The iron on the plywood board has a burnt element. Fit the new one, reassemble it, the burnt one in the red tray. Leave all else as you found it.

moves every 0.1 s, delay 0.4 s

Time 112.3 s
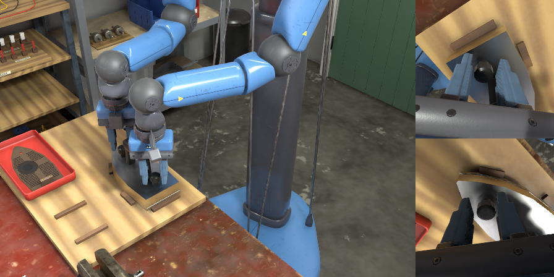C537 R445689504500600500600500507034e481632575 L468690472500600500400500494033e541626505

R498499497500449501500 L502500503500450500500
R499500497500457501483 L502500503500457500483
R500500498500477500500 L501500502500476500500
R500500500500497500500 L500500501500497500500
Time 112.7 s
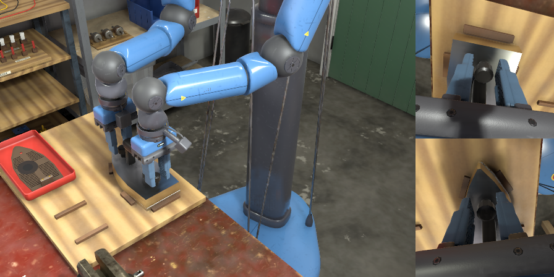C537 R443690503500600500568500573032e480632574 L469689472500600500432500427031e542626505

R501500502500518500500 L499500499500518500500
R501500503500534500500 L499500498500534500500
R502500503500545500500 L498500497500545500500
R502500503500552500500 L497500497500552500500
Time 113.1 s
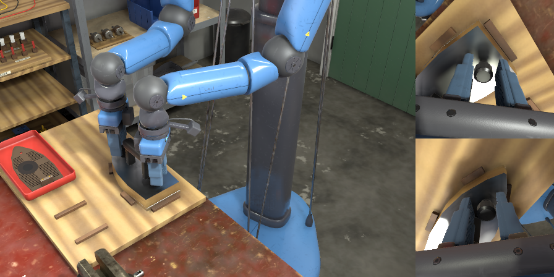C537 R443690502500600500515500599032e479632573 L470690473500600500485500401031e543627506

R503500502499555500500 L497500498500555500500
R504500502499555500500 L496500498500555500500
R503500501500551500500 L496500499500551499500
R503500500500543500510 L497500500500543499510
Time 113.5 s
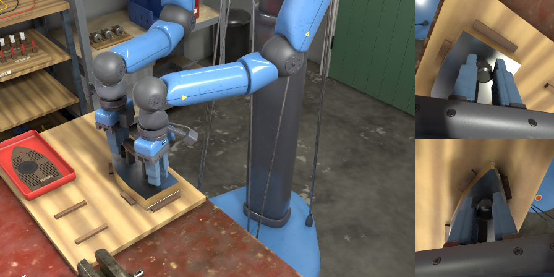C537 R443690503500600500557500582023e480632574 L470690472500600500443500418023e542626505

R502499500500524500508 L498500500500524500508
R500499500500503500500 L500500500500503500500
R498499500500482500500 L502500501500482500500
R497499499500466500500 L503499501500466500500
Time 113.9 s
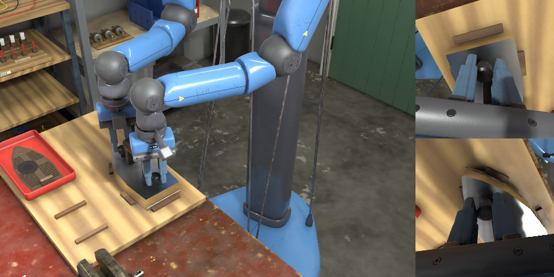C537 R445690504500600500599500516023e481632575 L468690472500600500401500484023e541626505

R497500499500455500500 L504499501500454500500
R497500499500448500500 L504500501500448500500
R497500498500445500500 L503500502500445500500
R497500497500445500500 L502500503500445500500
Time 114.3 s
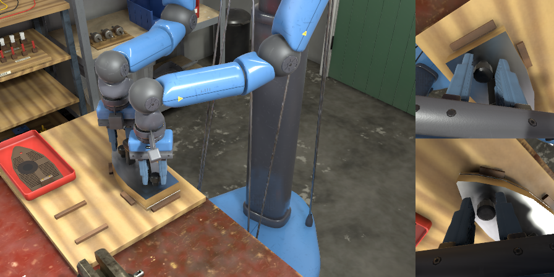C537 R445690504500600500600500506033e481632575 L468690472500600500400500494031e541626505

R498500497500449500500 L502500504500449500500
R499500497500457500483 L502500504500457500483
R500500498500476500500 L501500502500476500500
R500500500500497500500 L500500500500498500500
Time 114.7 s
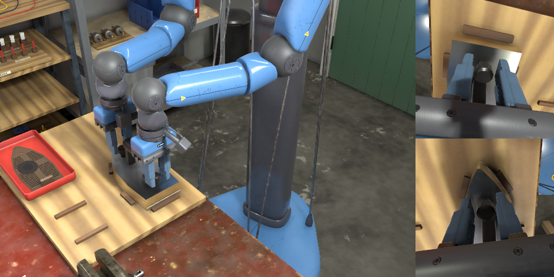C537 R443690503500600500568500573031e480632574 L469690472500600500432500427031e542626505

R500500502500518500500 L499500498500518500500
R501500502499534500500 L499500497500533500500
R502500503500545500500 L499500497501545500500
R502500503500552500500 L498500497501553500500
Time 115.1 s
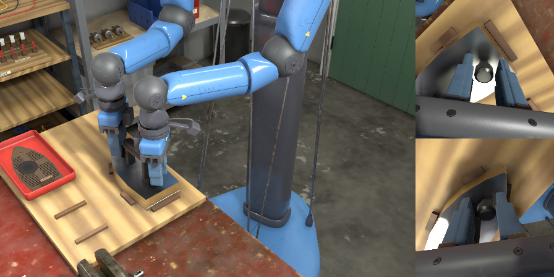C537 R443690502500600500515500599031e479632573 L470690474500600500485500401031e543627506

R503500503500555500500 L497500497500555500500
R504500502500555500500 L496500498500555500500
R504499501500551500500 L496500499500551500500
R503499500500543500500 L497500499500543500500
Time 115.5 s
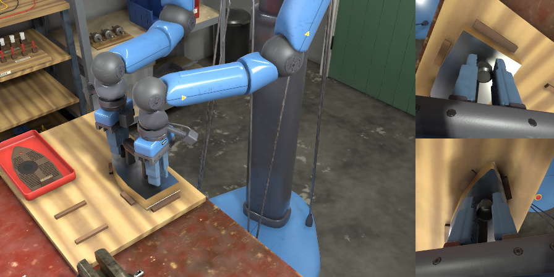C537 R443690503500600500557500582023e480632574 L469690473500600500443500418023e542626505

R502499500500526500500 L498500500500525500500
L499500500500509500500
hold
hold
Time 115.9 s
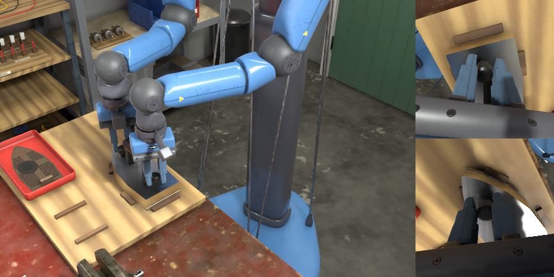C537 R445690504500600500599500515023e481632575 L468690472500600500401500485023e541626504

hold
hold
hold
hold
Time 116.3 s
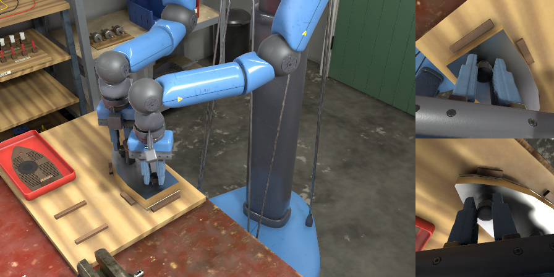C537 R445690504500600500600500493023e481632576 L467690472500600500400500508023e540626504

R499499500
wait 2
R499499500500498500510 L500499500500498500510
R499498500500494500508 L501499500500493500508
R498498500500481500500 L502499500500481500500
R497498499500467500500 L503499500500467500500
R497499499500455500500 L504500501500455500500
R497500499500447500500 L504500502500447500500
R497500498500445500500 L503500503500445500500
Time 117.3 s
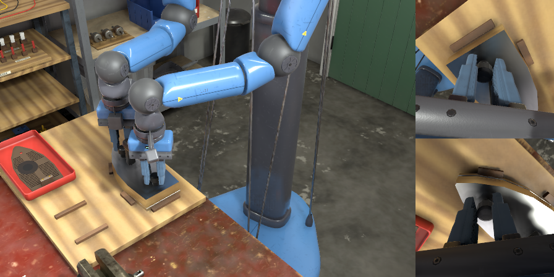C537 R445690504500600500600500497023e481632575 L468690472500600500400500503023e541626504

R497500497500445500500 L502500503500445500500
R498500497500449500500 L502500504500449500500
R499500497500457500484 L502500504500457500484
R500500499500477500500 L501500502500477500500
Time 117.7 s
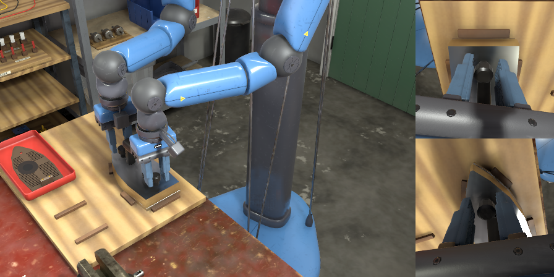C537 R444689503500600500582500557031e480632574 L469690472500600500418500442031e542626505

R500500500500498500500 L500500500500498500500
R501500502500518500500 L500500498500518500500
R501500502500533500500 L499500497500533500500
R502500503500545500500 L498500497500545499500
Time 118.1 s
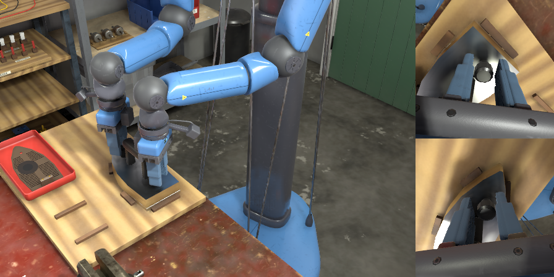C537 R443689502500600500520500598031e479632573 L470690473500600500480500402031e543627506

R503500503500553501500 L497500497500552500500
R503500502500555500500 L497500497500555500500
R504500501499554500500 L496500498500555500500
R504500501500551500500 L496500499500551500500
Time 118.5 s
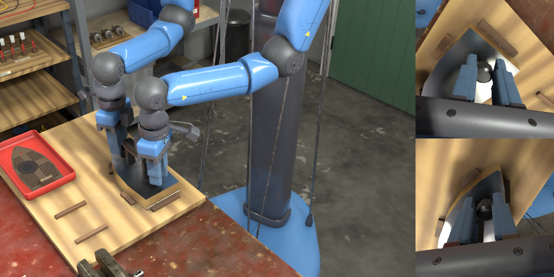C537 R443690503500600500540500592023e480632573 L470690473500600500460500408023e543627506

R503500500500543500510 L497500500500543500510
R501500500500524500508 L498499500500524500508
R500500499500503500500 L500499500500503500500
R498500499500482500500 L502500500500482500500
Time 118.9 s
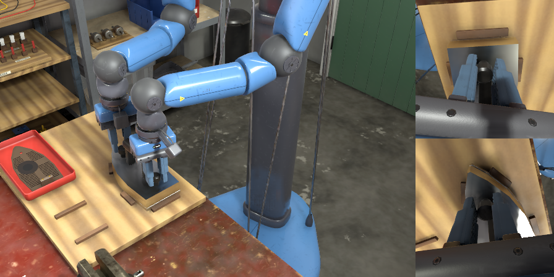C537 R444690504500600500594500533023e481632575 L468690472500600500406500467023e541626505

R497499500500466500500 L503500501500466500500
R497499500500455500500 L503500501500454500500
R497500498500447500500 L504500502500448500500
R497500497500445500500 L504499503500445500500
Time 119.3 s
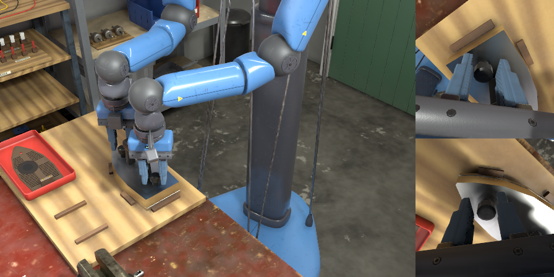C537 R445690504500600500600500496033e481632575 L467690472500600500400500504031e541626504

R497499497500445500500 L503499503500445500500
R498500497500449500500 L502500503500449500500
R499500497500457500483 L501500503500457500484
R500500499500476500500 L500500502500476500500
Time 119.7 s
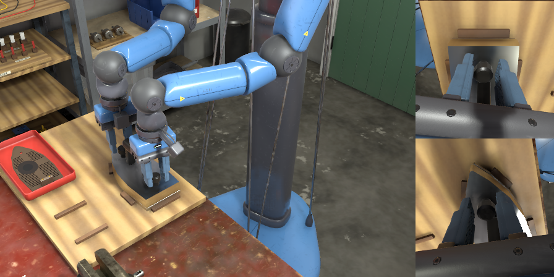C537 R444690503500600500582500557031e480632574 L469690472500600500418500443031e542626505

R500500500500498500500 L500500500500498500500
R500500502500518500500 L500500499500518500500
R501500502499534500500 L499500497500533500500
R502500503500546500500 L499500497500545500500
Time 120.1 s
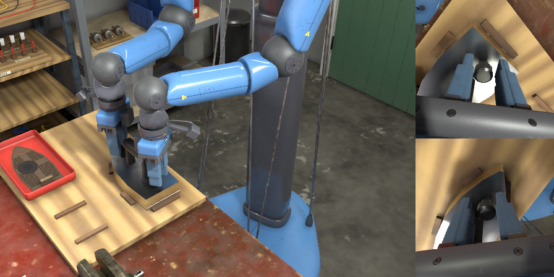C537 R443690502500600500520500598031e479632573 L470690473500600500480500402031e543627506

R502500503500552500500 L498500497500553500500
R503500502500555500500 L497500497500555500500
R504500502500555500500 L497500498500555500500
R503500501500551500500 L496500499500551499500
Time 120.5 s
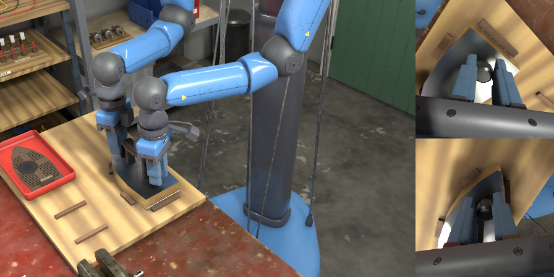C537 R443690503500600500540500591024e480632573 L470690473500600500460500408024e543627506

R503500500500543500510 L497500499500543499510
R501499500500524500508 L498500500500524500508
R500499499500503500500 L500499500500503500500
R498499499500482500500 L502499500500482500500
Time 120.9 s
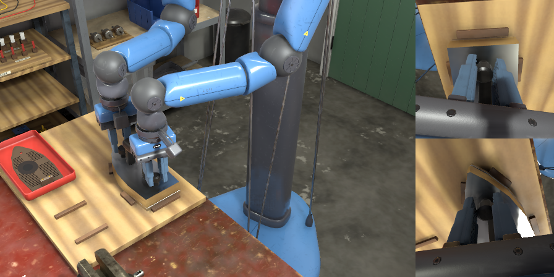C537 R444690504500600500594500533024e480632575 L468690472500600500406499466024e541626505

R497500500500466500500 L503499500500466500500
R497500500500454500500 L504500501500455500500
R497500499500447500500 L504500502500448500500
R497500497500445500500 L503500503500445500500
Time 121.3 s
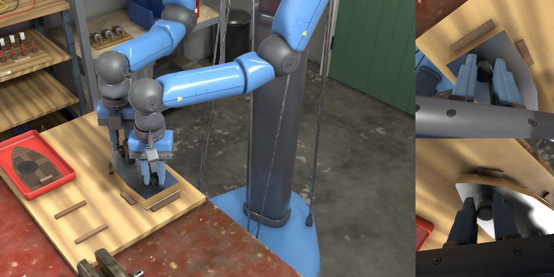C537 R445690504500600500600500496030e481632575 L468690472500600500400500503024e541626504

R497499497500446500500 L502500503500445500500
R498499497500450500500 L502500503500449500500
R499500497500457500483 L501500503500457500483
R500500498500476500500 L501500502500476500500
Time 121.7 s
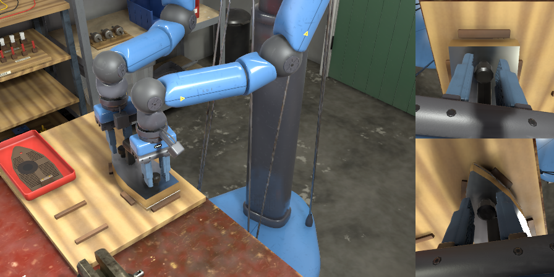C537 R444690503500600500582500558032e480632574 L469690472500600500418500443032e542626505

R500500500500497500500 L501500501500497500500
R501500502500518500500 L500500499500518500500
R501500503500534500500 L499500497500534500500
R502500503499545501500 L498500497500546500500
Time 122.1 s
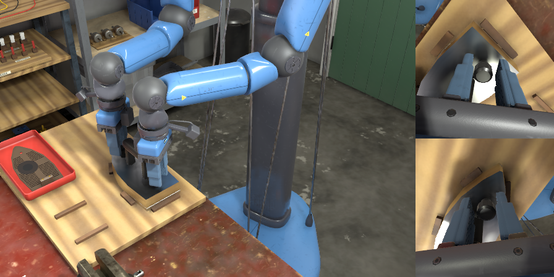C537 R443690502500600500520500598032e479632573 L470690473500600500480500402032e543627506

R502500503500552501500 L497500497500552500500
R503500502500555500500 L497500497500555500500
R504500502500555500500 L496500498500555500500
R504500501500551500500 L496500499500551500500
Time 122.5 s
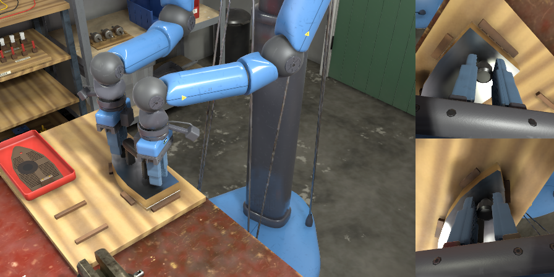C537 R443690503501600500540499591023e480632573 L470690473500600500460500408023e543627505

R503500500500544500500 L497500500500543500500
R502500500499526500500 L498500500500526500500
hold
R500500500500501500500
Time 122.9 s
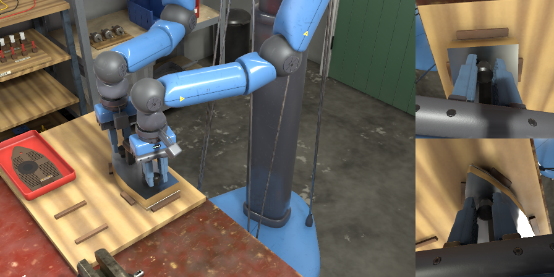C537 R444690504500600500594500534023e480632575 L468690472500600500406500466023e541626505

hold
R499500500500500500510 L500500500500500500510
R499500500500498500508 L500499500500498500508
R499499500500494500500 L501499500500494500500
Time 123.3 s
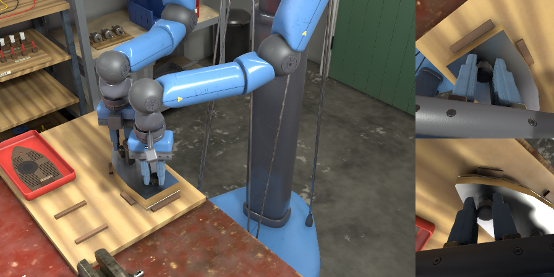C537 R445690504500600500600500493023e481632576 L467690472500600500400500507023e540626504

R498499499500481500500 L502500500500481500500
R498500499500467500500 L503500501500466500500
R497500499500455500500 L503500501500455500500
R497500499500447500500 L503500502500448500500
R497500498500445500500 L503499503500445500500
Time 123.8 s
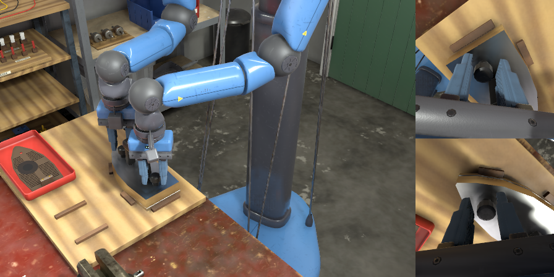C537 R445690504500600500600500497032e481632576 L468690472500600500400500503033e541626504

R497500497500446500500 L503499503500445500500
R498499497500449500500 L502500503500449500500
R499499497500457500484 L502500503500457500483
R499500498500476500500 L501500502500477500500
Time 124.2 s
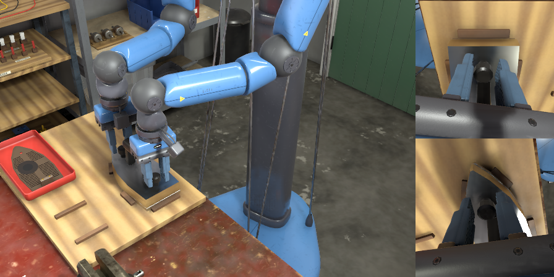C537 R444690503500600500582500558031e480632575 L469690472500600500418500443031e542626505

R500501500500497501500 L500500500500498500500
R501500501500518501500 L499500499500518500500
R501500503500534500500 L499500498500533500500
R502500503500546500500 L498500497501545500500
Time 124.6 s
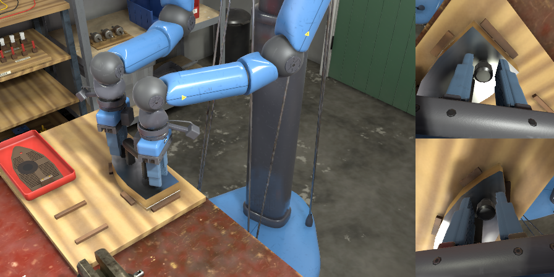C537 R443690502501600500520500598031e479632573 L470690473500600500480500402031e543627506

R503500503500553500500 L497500497501553500500
R503500502499555500500 L497500497500555500500
R504500502499555500500 L496500498500555500500
R504500501500551500500 L496500499500551500500
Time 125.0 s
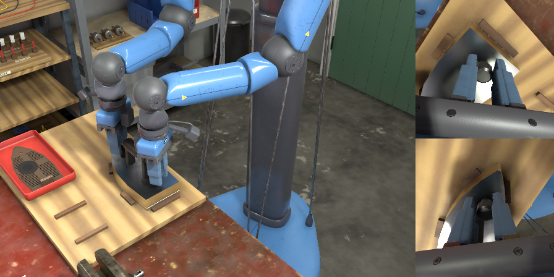C537 R443690503500600500540500592023e480632573 L470690473500600499460500408023e543627506

R503500500500543500510 L497500500500543500510
R501500500500523500508 L498500500500524500508
R500500499500503500500 L500500500500503500500
R498500499499483500500 L502500500500482500500
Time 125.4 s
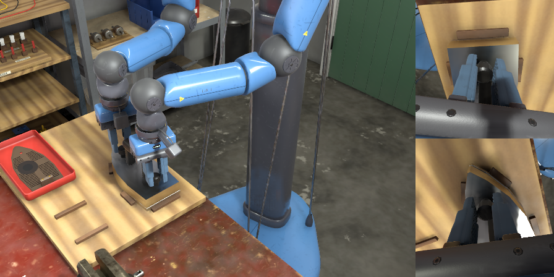C537 R444690504500600500594500533023e481632575 L468690472500600500406500466023e541626505

R497500499499466500500 L503500500500466500500
R497500500500454500500 L503500501500455500500
R497500499501447500500 L504499502500448500500
R497500498500445500500 L504499503500445500500
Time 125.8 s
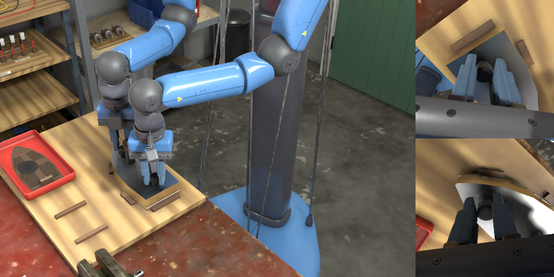C537 R445690504500600500600500496024e481632575 L468690472500600500400500503031e540626504

R497499497500445500500 L503500503500445500500
R498499496500449500500 L501500503500449500500
R499500497500457500484 L501500503500457500484
R499500499500476500500 L501500502500476500500
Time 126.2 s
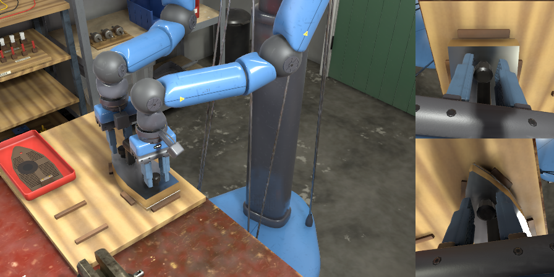C537 R444690503500600500582500557031e480632575 L469690472500600500418500443031e542626505

R500500500500497500500 L500500501500497500500
R501500501500518500500 L500500499500518500500
R501500503500534500500 L499500497500534500500
R502500503500546500500 L498500497500545500500
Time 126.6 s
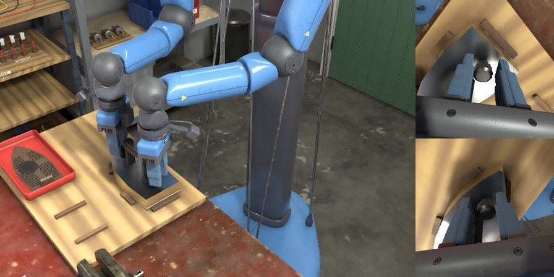C537 R443690502500600500520500598031e479632573 L470690473500600500479500402031e543627506

R503500503500553500500 L498500497500552500500
R504500502500555500500 L497500497500555500500
R504500502500555500500 L496500498500555500500
R504500501500551500500 L496500499500551500500
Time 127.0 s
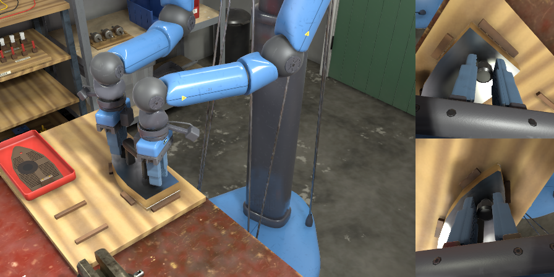C537 R443690503500600500540500592024e480632573 L470690473500600500459500409024e543627505

R503500500500543500510 L497500500500543500510
R502500499500524500508 L498500500500524500508
R500500499500503500500 L500500500500503500500
R498500500500482500500 L502499500500482500500
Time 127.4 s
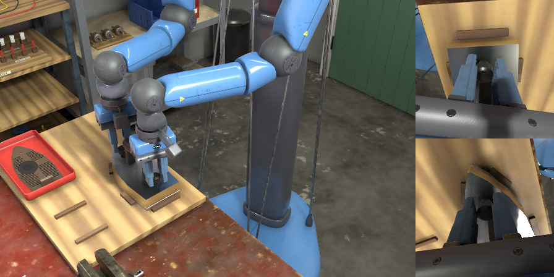C537 R444690504500600500594500534024e480632575 L468690472500600500406500466024e541626505

R497500500500466500500 L503499500500466500500
R497499499500455500500 L503500501500455500500
R497499498500448501500 L504500502500448500500
R497500498500445501500 L504500503500445500500
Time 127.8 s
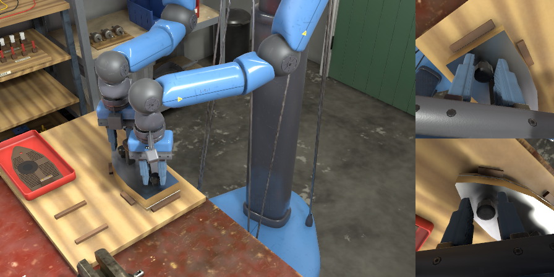C537 R445690504500600500600500497034e481632575 L468690472500600500400500503034e540626504

R497500497500445500500 L503500503500445500500
R498500497500449500500 L501499503500449500500
R499500497500457500483 L501500503500457500483
R500500498500477500500 L501500502500477500500
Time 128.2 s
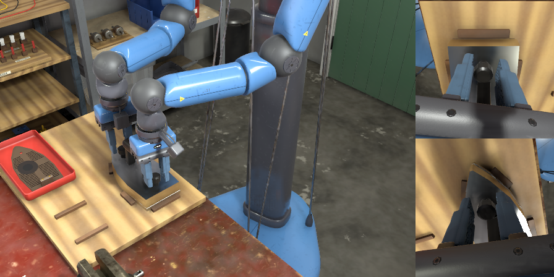C537 R444690503500600500582500557032e480632575 L469690472500600500418500443032e542626505

R500500500500497500500 L501500501500498500500
R500500502500518500500 L500500499500518500500
R501500503500534500500 L499500498500533500500
R502499503500545500500 L498500497500545500500
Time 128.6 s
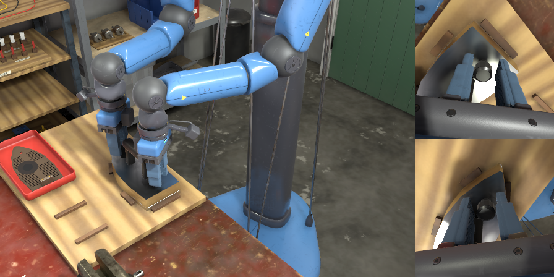C537 R443690502500600500520500598032e479632573 L470690473500600500480500402032e543627506

R502499503500552500500 L498500497500553500500
R503499503500555500500 L497500497500556500500
R504499502500555500500 L496500498500555500500
R504499501500551500500 L496500499500550500500
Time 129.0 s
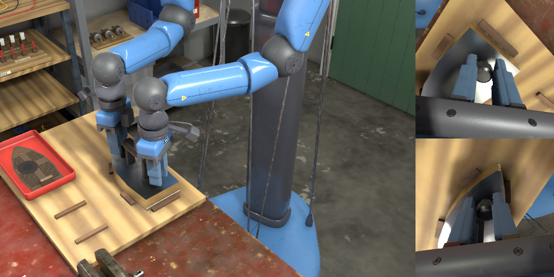C537 R443690503500600500540500591023e480632573 L470690473500600500460500408023e543627506

R503499500500543500500 L497500500500543500500
R502499500500526500500 L498500500500526500500
R500499500500509500500
L500500500500501500500
